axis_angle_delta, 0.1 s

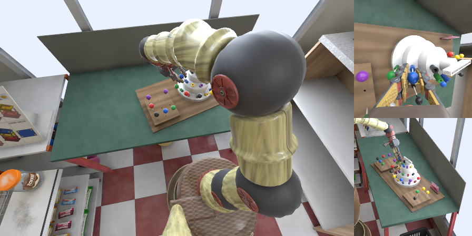R 581 96 156, 28 -48 -83, 26 -80 54, 21. Camera 41 186 721, 46 -5 -88, -11 -99 0

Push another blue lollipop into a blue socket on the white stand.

position: -0.1 0.1 0.1; rotation: -0.71 0.22 -0.67 0.1; gripper: 3.3
